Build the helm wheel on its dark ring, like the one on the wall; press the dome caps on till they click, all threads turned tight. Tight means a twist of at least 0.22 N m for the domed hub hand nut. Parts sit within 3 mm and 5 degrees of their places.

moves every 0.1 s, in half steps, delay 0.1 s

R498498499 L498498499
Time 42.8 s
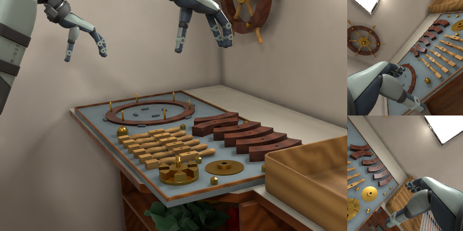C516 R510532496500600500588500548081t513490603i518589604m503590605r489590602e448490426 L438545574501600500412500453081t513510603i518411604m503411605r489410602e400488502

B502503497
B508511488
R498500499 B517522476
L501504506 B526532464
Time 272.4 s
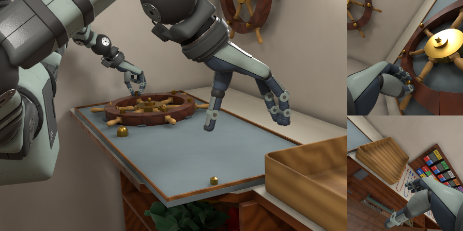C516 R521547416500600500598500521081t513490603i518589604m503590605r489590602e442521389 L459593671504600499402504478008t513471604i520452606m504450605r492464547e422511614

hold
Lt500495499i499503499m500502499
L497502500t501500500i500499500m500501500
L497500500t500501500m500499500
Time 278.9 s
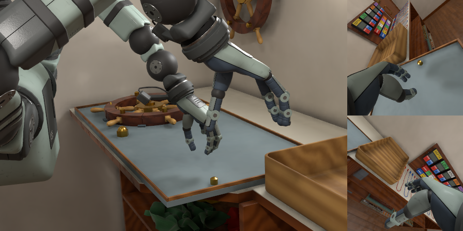C516 R521548415500600500598500521081t513490603i518589604m503590605r489590602e442521389 L510590505500600500417500555027t513480604i520441606m506441606r491466555e447494545

L514524439e554538501
L505528473500504500500e537530500
L498518493
hold
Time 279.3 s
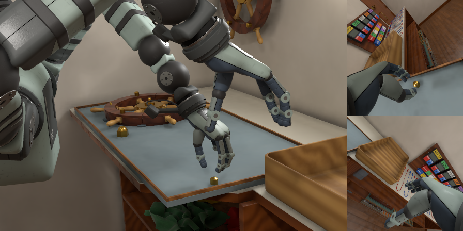C516 R521548415500600500598500521081t513490603i518589604m503590605r489590602e442521389 L513596494500600500420500560027t513480604i520441606m506441606r491466555e455500545

hold
hold
L499500502
hold
L499500504
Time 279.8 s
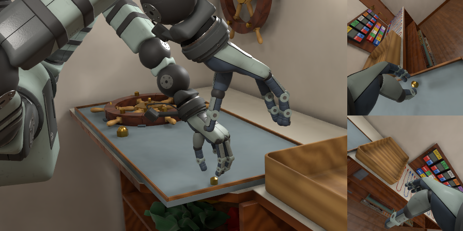C516 R521548415500600500598500521081t513490603i518589604m503590605r489590602e442521389 L513596494500600500420500560027t513480604i520441606m506441606r491466555e455500545

hold
hold
hold
L497504503
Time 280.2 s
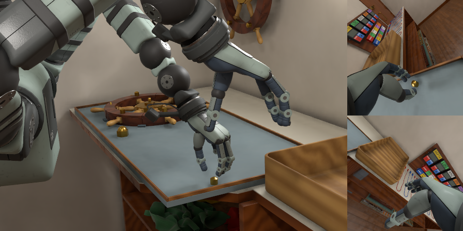C516 R521548415500600500598500521081t513490603i518589604m503590605r489590602e442521389 L513596494500600500420500560027t513480604i520441606m506441606r491466555e455500545

L497510503
L497518503
L497520503498500499500
L497518503
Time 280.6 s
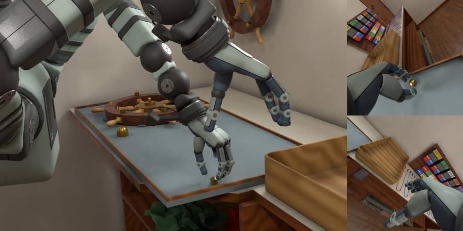C516 R521548415500600500598500521081t513490603i518589604m503590605r489590602e442521389 L513599494500600500420500560027t513480604i520441606m506441606r491466555e456502545

L499512502
L497506500
hold
hold
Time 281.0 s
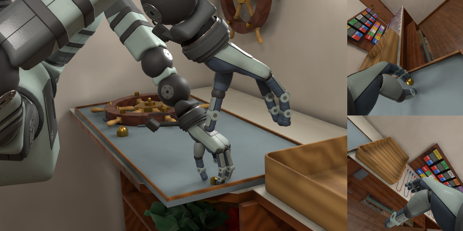C516 R521548415500600500598500521081t513490603i518589604m503590605r489590602e442521389 L513601494500600500420501560027t513480604i520441606m506441606r491466555e457503544

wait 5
L500498500t500498501i500505500m500504500
L504498498t500496501i500507500m500506500
Lt500496500
Lt500494500i500507500m500506500
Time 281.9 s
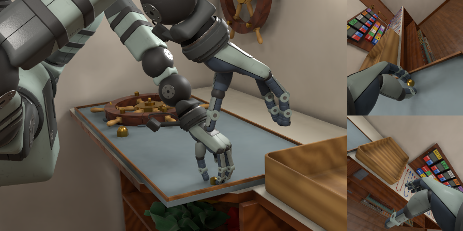C516 R521548415500600500598500521081t513490603i518589604m503590605r489590602e442521389 L514601494500600500420501560019t513478605i520447606m506446606r491466555e458503544

Lt500494500i500507500m500506500
Li500507500m500506500
Lt500500499i500502499m500506499
Lt500500499m500506499
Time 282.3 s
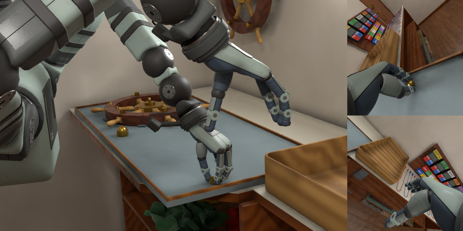C516 R521548415500600500598500521081t513490603i518589604m503590605r489590602e442521389 L514601494500600500420501560011t512475605i521451607m506452606r491466555e458503544

Lt500494498i499505498m500501499
Lt501489498i499507499m499501499r500500499
Lt501487498i499507499m499501499r500500497
L497496500t501489498m500503499
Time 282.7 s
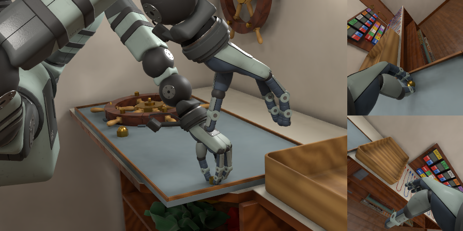C516 R521548415500600500598500521081t513490603i518589604m503590605r489590602e442521389 L514601494500600500420501560008t512473605i521452607m505453605r491466554e458503544

L496484505i498508498
L494470513t502492498i498508497r500500498
L484460541500502500500
L471460572501504498500
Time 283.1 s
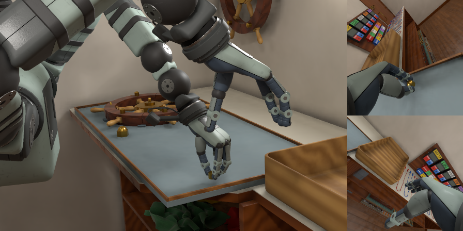C516 R521548415500600500598500521081t513490603i518589604m503590605r489590602e442521389 L513596497500600500420501560008t511473605i521452607m506454605r491466551e454500548

L461470600501506498500t503491497r500500498
L456484615500508500500
L456490622500508500500
L454492623500508500500t503491498r500499499
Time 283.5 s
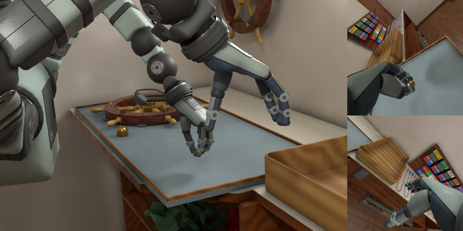C516 R521547416500600500598500521081t513490603i518589604m503590605r489590602e442521389 L504592519501600500423501564008t512473605i521452606m506454605r491466550e446493566

L451492621500508500500t503490497i497509497m499503498r500499499
L451492621500506500500t503491498i498508498
L451490621r500499499
L454492615501500498500t503490498i498509497m500501500
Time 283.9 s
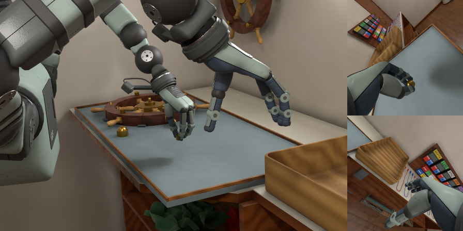C516 R521548416500600500598500521081t513490603i518589604m503590605r489590602e442521389 L494590545502600499426502567007t512473605i521452607m505455604r491465549e432493587

L464494584t502489497
L474496553t503488496i497510496m500502499r500500499
L483498536502498501500
L486498533502496501500e485490490
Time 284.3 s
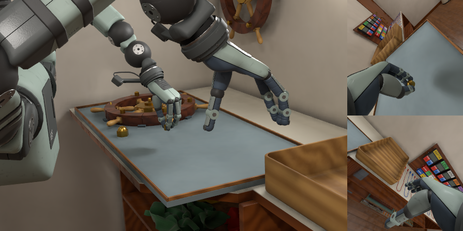C516 R521548416500600500598500521081t513490603i518589604m503590605r489590602e442521389 L488590558502600499426502567007t512473605i521452607m505455605r491464548e422494596

L483502533r500499499e512462424
L482496534500498500500e527454392
L481494539500496500500e515474429
L469492565500492500500e497488469
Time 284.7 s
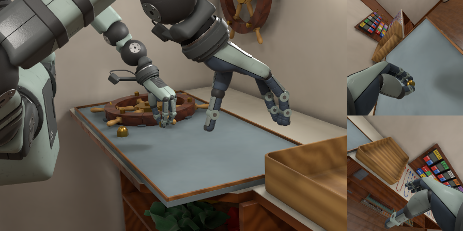C516 R521548415500600500598500521081t513490603i518589604m503590605r489590602e442521389 L485589565502600500424502565007t512473604i521452607m505455604r491463547e424487581

L451494600498488499500e493492481
L441492617498482499500e495496491
L438494618500478500500e499500502
L439494613500476500500e513504506
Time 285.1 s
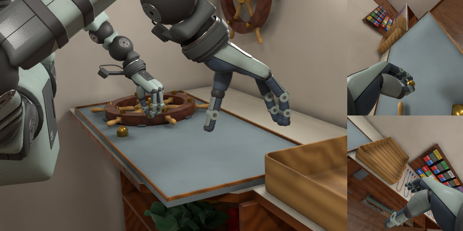C516 R521547416500600500598500521081t513490603i518589604m503590605r489590602e442521389 L474588587503600499417503555007t512473604i521452607m505455604r491463547e422486579

L438494612500472500500e531512510
L436492614500468500500e539518519
L434492614500466500500e540524533
L432494613498464499500e534532547
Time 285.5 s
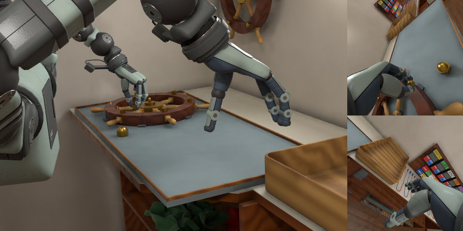C516 R521548416500600500598500521081t513490603i518589604m503590605r489590602e442521389 L461586610503600500407503536007t512473604i521452607m505455604r491463547e428490583

L433494611498462499500e506528555
L433492611498462499500i497511496m500501500e471520557
L433492608500464500500
L437500601500466500500e464524556
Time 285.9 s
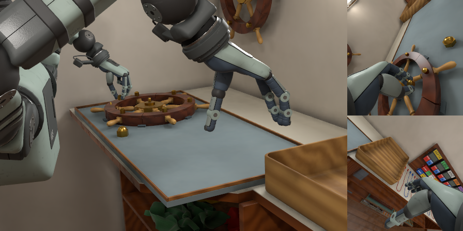C516 R521548416500600500598500521081t513490603i518589604m503590605r489590602e442521389 L447585633504600500401504510007t512473604i522452607m505454605r491463547e424494595

L448508587500470500500e479530553
L468520557500482500500e491528542
L484526528500490500500
L494518508
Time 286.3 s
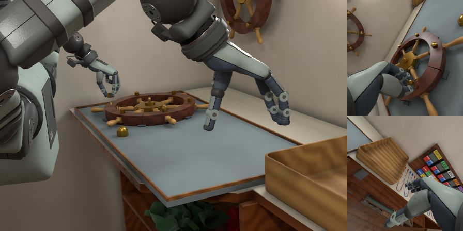C516 R521547416500600500598500521081t513490603i518589604m503590605r489590602e442521389 L440589646504600499400504495007t512472604i522452607m505454605r491463547e421500603

hold
hold
hold
hold
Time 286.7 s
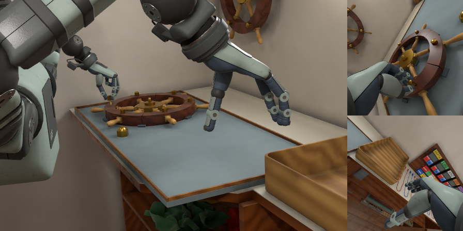C516 R521547416500600500598500521081t513490603i518589604m503590605r489590602e442521389 L440590646504600500400504495007t512472604i522452607m505454605r491463547e421500604

hold
L498500499
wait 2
L498500499
L500502500498500499500
L501504498496500499500
L500506500
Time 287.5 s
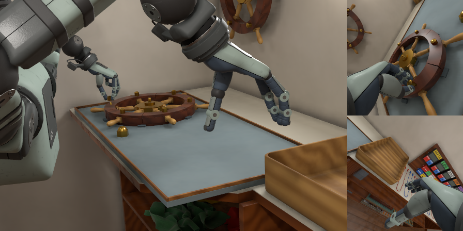C516 R521547416500600500598500521081t513490603i518589604m503590605r489590602e442521389 L440590646504600499400504494007t512472604i522452607m505454605r491463547e421501605

L498508499
L498508499
L498506499
L498506499
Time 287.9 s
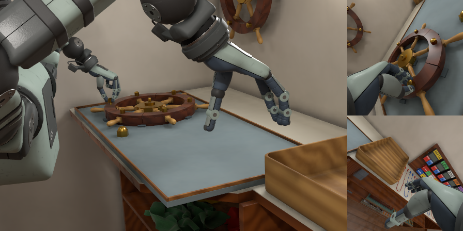C516 R521547416500600500598500521081t513490603i518589604m503590605r489590602e442521389 L440592646504600498400504494007t512472604i522452607m505454605r491463547e421501605

L497508500
hold
hold
hold
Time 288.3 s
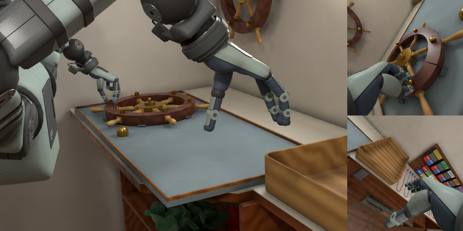C516 R521547416500600500598500521081t513490603i518589604m503590605r489590602e442521389 L440593646504600498400504494007t512472604i522452607m505454605r491463547e421502606

hold
L498500499t503492498i497509497
L498502499t501497499i499503499m500501500
L498500499t500501500i500499500m500499500
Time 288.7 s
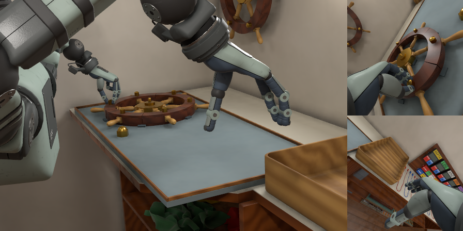C516 R521547416500600500598500521081t513490603i518589604m503590605r489590602e442521389 L440593646504600498400504494007t512473604i521452607m505454605r491463547e421502606

hold
L497498500t500501500i500499500m500498500
L498494499i500499500m500498500
L500486497500500503500t500503500i500497500m500496500
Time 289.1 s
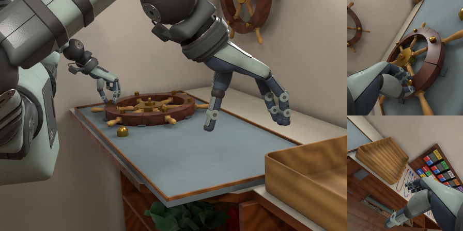C516 R521547416500600500598500521081t513490603i518589604m503590605r489590602e442521389 L440593646504600498400504494010t512474604i522450607m505453605r491463547e421502606

L499478494503500505500t501506500i500492499m500491500r500501502
L499476494503500505500t501507500i499492499m500491500r500501504
L498478496502500504500t501504500i498494499r500501504
L498486499t500501500i498498499r500501505
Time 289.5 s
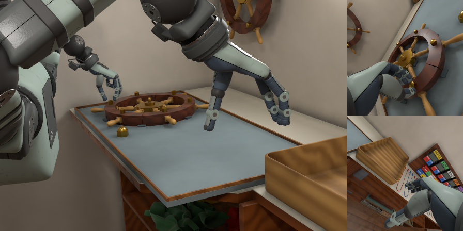C516 R521548416500600500598500521081t513490603i518589604m503590605r489590602e442521389 L440589645501600499400501494024t513480605i521443606m505445605r491464549e423499602

Lt500499500r500501504
Lt500498500r500501504
Lr500501503
L500500500502500501500t500498500i500501500m500501500
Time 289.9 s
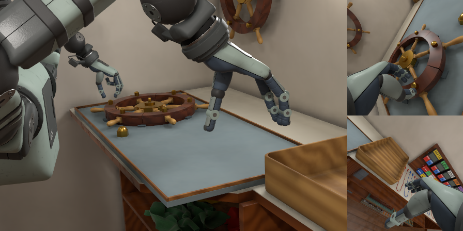C516 R521547416500600500598500521081t513490603i518589604m503590605r489590602e442521389 L440588645500600499400500495024t513479605i520442605m505443605r491466554e423499602

L503498500t500495500i500504500m500505500
L507496501t500495500
L504498501t500495500i500504500m500505500
L502502501t500496500i500504500m500505500
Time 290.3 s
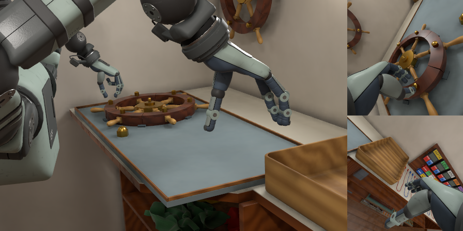C516 R521547416500600500598500521081t513490603i518589604m503590605r489590602e442521389 L441588646500600500400500495016t513475605i520446605m505447605r491466555e424499601

Lt500496500i500504500m500505500
L497504500t500496500i500504500m500505500
L497506500t500495500i500504500m500505500
L498510499t500495500i500504500m500505500
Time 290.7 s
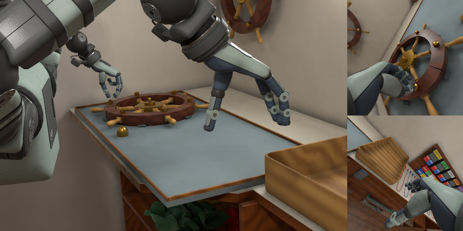C516 R521547416500600500598500521081t513490603i518589604m503590605r489590602e442521389 L441588646500600500400500495007t513470605i520450605m505453605r491466555e424499602

L498514499t500495500i500505500m500505500
L498518499t500495500i500505500
L497524500t499500500i500505500
L499530502t500497499i500501499m500501499
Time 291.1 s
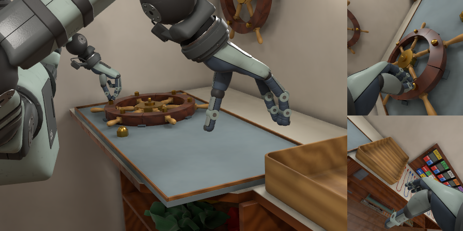C516 R520547415500600500598500521081t513490603i518589604m503590605r489590602e442521389 L441590645500600501400500495000t512466605i520455605m505458606r491466555e425500602

L500534503t502493497i499501499m500503498r500500499
L500534503r500500498
hold
Lr500500498
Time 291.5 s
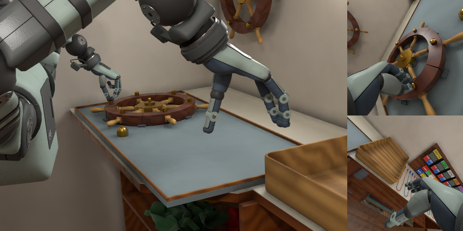C516 R520548415500600501598500521081t513490603i518589604m503590605r489590602e442521389 L441590645500600502400500495000t512469605i519457605m505458604r491466554e425500603

Lr500500498
hold
hold
hold
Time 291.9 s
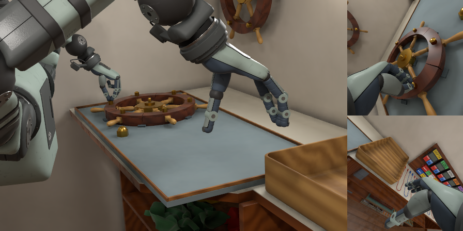C516 R520548415500600501598500521081t513490603i518589604m503590605r489590602e442521389 L441591646499600502400499495000t512468604i519457605m505461603r491466552e425500603

L504532501
L503532500
hold
hold
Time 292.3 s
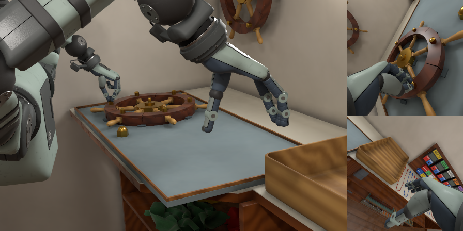C516 R520548415500600501598500521081t513490603i518589604m503590605r489590602e442521389 L441591646500600502400500495000t512468604i519456605m505462602r491466552e425501603

L504522498496502499500t501491498m500498502r500499499
L506510490496506499500t501498499i501495500m501492503r500499500
L512498463496522499500t500511501i501486501m501480504r500500502
L520488433497538497500t501520500i501478501m501476503r500501504
L522486409498550499500t502520500i500481501m500473503
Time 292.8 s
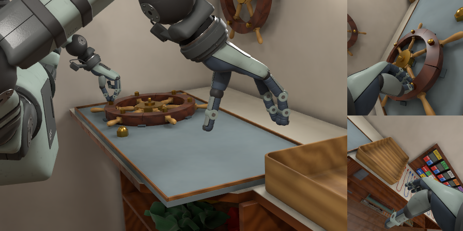C516 R520547416500600500598500521081t513490603i518589604m503590605r489590602e442521389 L442591641500600500400500505010t512473605i520448605m505452605r491466553e427499600

L521488397500556500500t500513500i500488500m500485500e524480462
L520492395500560500500m500493500e519480459
L521496397498562499500t500501500
L519498399498562499500
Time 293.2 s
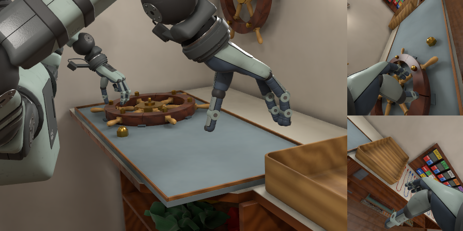C516 R521547415500600500598500521081t513490603i518589604m503590605r489590602e442521389 L448588620500600501410500544044t512489605i520433606m506432606r491466555e432495591

L521500397499562502500e534488447
L523500397499560502500e525484442
L521502400498560499500
L516516412498552499500
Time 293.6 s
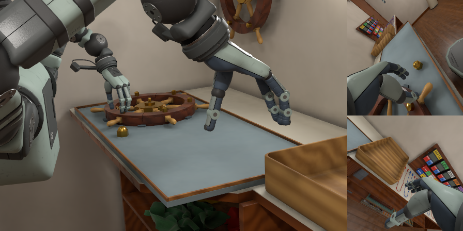C516 R521547416500600500598500521081t513490603i518589604m503590605r489590602e442521389 L453588599500600500438500579044t513489605i520432606m506432606r491466555e439492580

L513532428500542500500
L509538458500526500500
L502532486
L497518500
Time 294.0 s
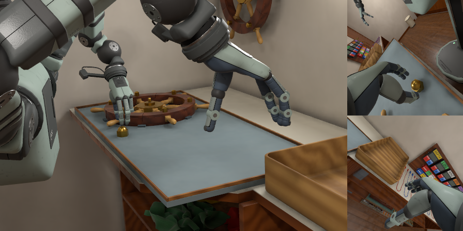C516 R521548415500600500598500521081t513490603i518589604m503590605r489590602e442521389 L456594586500600500461500592044t513489605i520432606m506432606r491466555e447496575

L496506502
hold
hold
L500506503
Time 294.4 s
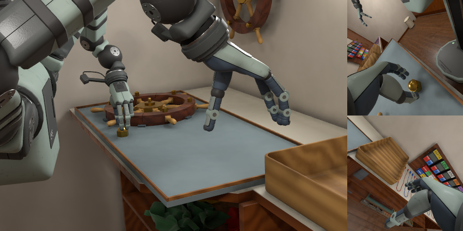C516 R521547416500600500598500521081t513490603i518589604m503590605r489590602e442521389 L455596586501600500461500592044t513489605i520432606m506432606r491466555e447496576

L500512503498498499500
L497518503
L497520503
L499518502
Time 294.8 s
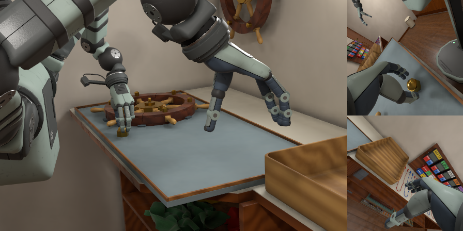C516 R521547416500600500598500521081t513490603i518589604m503590605r489590602e442521389 L455599586501600499460501592044t513489605i520432606m506432606r491466555e449498579

L498514499
L498508499
hold
hold
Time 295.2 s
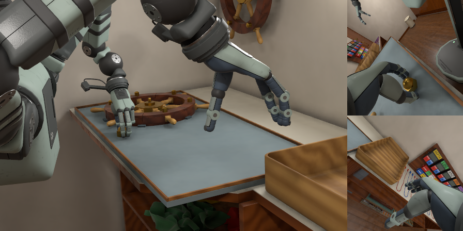C516 R521547416500600500598500521081t513490603i518589604m503590605r489590602e442521389 L456601586501600499460501592044t513489605i520432606m506432606r491466555e450499580

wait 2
Lt500498500i500502500m500502500
Lt500494500i500505500m500505500
Li500505500m500505500
Li500506500m500506500
Lt500495500i500506500m500506500
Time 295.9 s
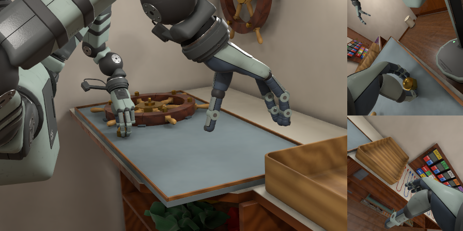C516 R521548416500600500598500521081t513490603i518589604m503590605r489590602e442521389 L456601586501600499460501592034t513484605i520438606m506438606r491466555e450499580

Lt500495500i500507500m500506500
Lt500494500i500507500m500506500
Lt500496499i500503499m500502499
Lt501490497i499504498m500503498r500500499
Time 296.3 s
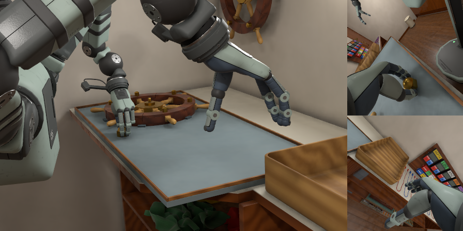C516 R521548416500600500598500521081t513490603i518589604m503590605r489590602e442521389 L456601586501600499460501592028t512483605i520442606m506442606r491466555e450499580

Lt501484496i499506498m499505498r500500497
Lt501484496i499507498m499506498
Li499508498m500507497e490494502
Lr500500498e475486508
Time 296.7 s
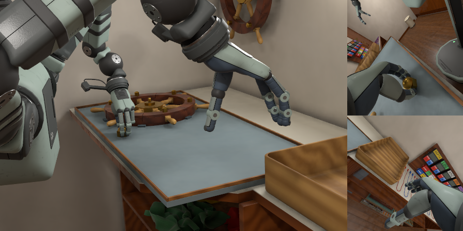C516 R521548416500600500598500521081t513490603i518589604m503590605r489590602e442521389 L456601586501600499460501592027t512481604i520442605m505442605r491466553e449499580

L497498500m500507498r500500498e467482511
L497484503500498500500t501490498i499506499m500505499r500500498e470480501
L499470507500494500500r500500498e473478488
L503458518502478501500r500499498
